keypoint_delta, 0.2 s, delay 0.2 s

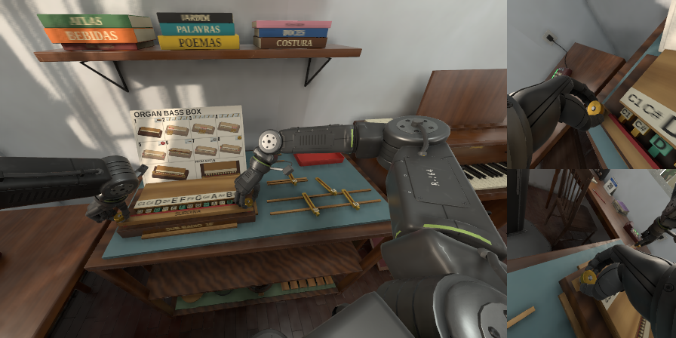R -14 426 344, 1 100 1, -81 1 -59, 21, tips 13 23 104, 20 56 105, 5 57 105, -8 35 47, -18 34 43. L -391 424 289, 1 100 0, 100 -1 -7, 21, tips 15 -23 104, 20 -57 105, 6 -57 105, -9 -35 47, -18 -35 42. Base. Head -24 40. Camera 520, 0 64 77, 100 0 0

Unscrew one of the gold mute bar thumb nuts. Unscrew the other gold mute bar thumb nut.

R500500501501501501496500494t501498500i500501500m500502500r500500500l500499501 L501499500503501502494500500t499502500i500498500m500498500r500500500l500500500 B500500500 E501500
